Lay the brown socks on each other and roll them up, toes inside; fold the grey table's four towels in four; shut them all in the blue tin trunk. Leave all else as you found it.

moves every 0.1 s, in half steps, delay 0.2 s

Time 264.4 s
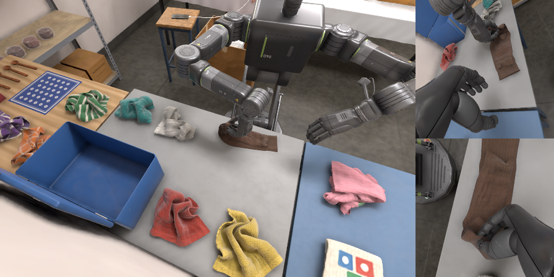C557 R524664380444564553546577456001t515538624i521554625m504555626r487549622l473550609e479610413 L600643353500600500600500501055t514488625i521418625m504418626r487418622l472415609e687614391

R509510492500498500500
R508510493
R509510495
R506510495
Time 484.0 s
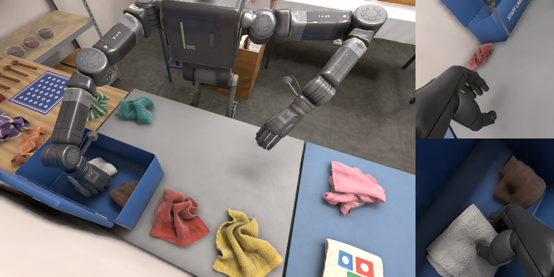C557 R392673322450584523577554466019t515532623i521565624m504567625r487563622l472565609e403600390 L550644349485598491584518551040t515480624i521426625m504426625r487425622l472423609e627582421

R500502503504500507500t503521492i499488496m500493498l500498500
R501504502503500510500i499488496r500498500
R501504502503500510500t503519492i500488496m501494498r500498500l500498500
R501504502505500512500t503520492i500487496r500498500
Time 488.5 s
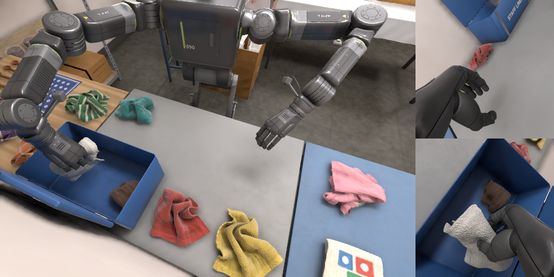C557 R390634327456587520580549465008t515538623i521562626m504561625r487556622l472557609e390576399 L550644349485598491584518551040t515480624i521426625m504426625r487425622l472423609e627582421

R518444503496502493500
R524446503496500493500
R530442501496500493500
R535444501496500493500
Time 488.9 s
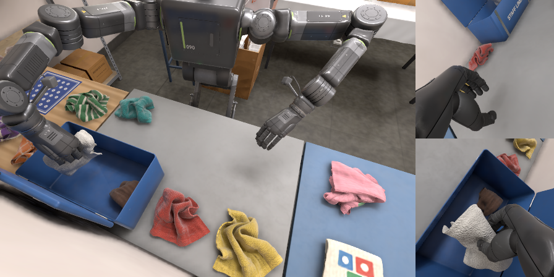C557 R393623328460590519582544463008t515539623i521562626m504561625r488556622l472557609e390572401 L550644349485598491584518551040t515480624i521426625m504426625r487425622l472423609e627582421

R538444501496500493500
R538444501495500491500e510470502
R539446503495500491500
R538452504496500493500
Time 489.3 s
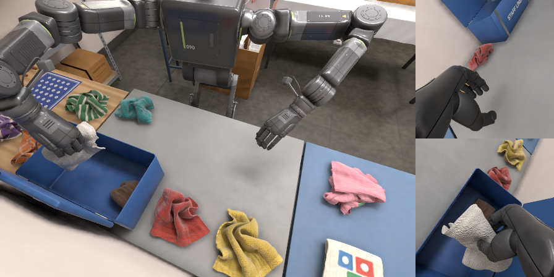C557 R402611327465592516584538462008t515539623i521562626m504561625r488556622l472557609e392566401 L550644349485598491584518551040t515480624i521426625m504426625r487425622l472423609e627582421

R527470503
R510488502500500497500m501491496
hold
hold
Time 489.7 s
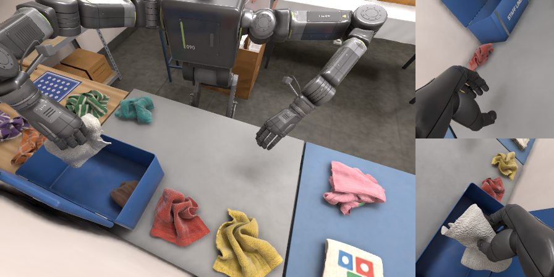C557 R408604328468594515585535462008t515539623i521562626m504561626r488556622l472557609e393563402 L550644349485598491584518551040t515480624i521426625m504426625r487425622l472423609e627582421

hold
hold
R518488508497500497500
R540480513496500495500
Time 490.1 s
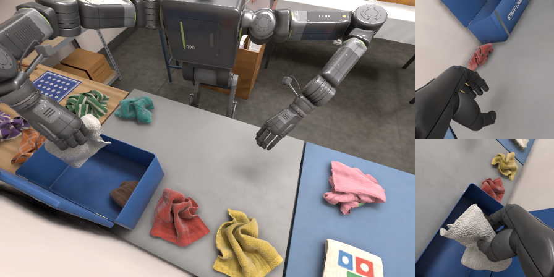C557 R407604327468594515586535462008t515539623i521562626m504562626r488556622l472557609e393563401 L550644349485598491584518551040t515480624i521426625m504426625r487425622l472423609e627582421

R555480518
R558488521499498496500
R561494524499498496500
R561498524499500496500e495486512
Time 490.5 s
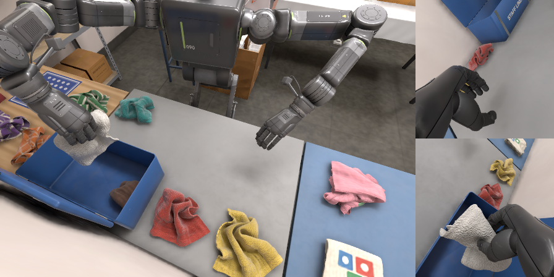C557 R416602330470594513586533461008t515539623i521562626m504562626r488556622l472557609e392561403 L550644349485598491584518551040t515480624i521426625m504426625r487425622l472423609e627582421

R561500524499500496500
R562500526
R562500526497498497500
R562500526497498497500
